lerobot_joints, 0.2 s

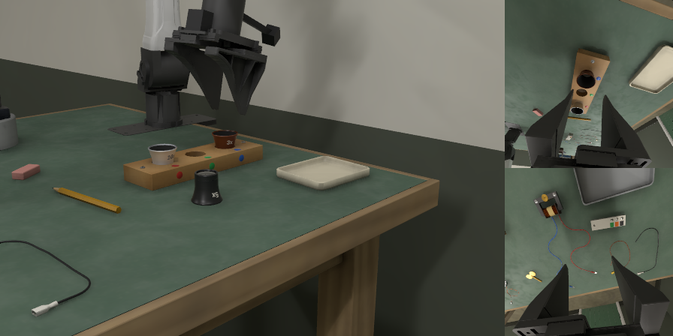R joints 0 24 74 81 90 1, 400 -296 127, 3 1 -100, 2 100 1, 75. L joints 13 1 111 63 76 -69, 333 236 85, 3 -26 -97, 99 13 0, 51. Camera 998 -303 248, -72 63 -29, 66 75 0
{"right_j1.pos": 0.2, "right_j2.pos": 23.8, "right_j3.pos": 74.1, "right_j4.pos": 80.6, "right_j5.pos": 89.6, "right_j6.pos": 1.4, "right_grip.pos": 100, "left_j1.pos": 13.0, "left_j2.pos": 0.8, "left_j3.pos": 110.8, "left_j4.pos": 63.2, "left_j5.pos": 75.9, "left_j6.pos": -69.2, "left_grip.pos": 68}

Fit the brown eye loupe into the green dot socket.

{"right_j1.pos": 0.2, "right_j2.pos": 23.8, "right_j3.pos": 74.1, "right_j4.pos": 80.6, "right_j5.pos": 89.6, "right_j6.pos": 1.4, "right_grip.pos": 100, "left_j1.pos": 13.4, "left_j2.pos": 0.4, "left_j3.pos": 114.6, "left_j4.pos": 60.0, "left_j5.pos": 75.9, "left_j6.pos": -69.2, "left_grip.pos": 68}
